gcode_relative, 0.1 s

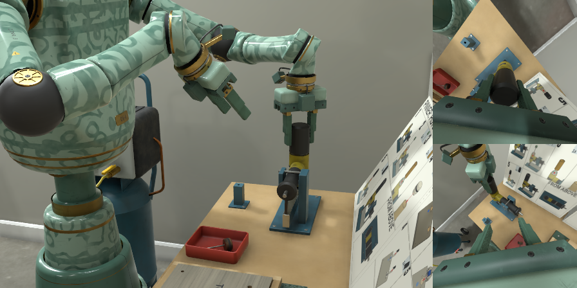R 437 -74 1086, 41 50 -77, 78 -62 1, 56. L 539 124 970, 0 0 -100, 84 54 0, 46. Base. Camera 701 -1023 1337, -29 91 -31, 96 29 -3

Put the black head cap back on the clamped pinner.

T2 G91 G1 X0.0 Y0.0 Z0.0 A0.0 B0.0 C0.0 S36.2
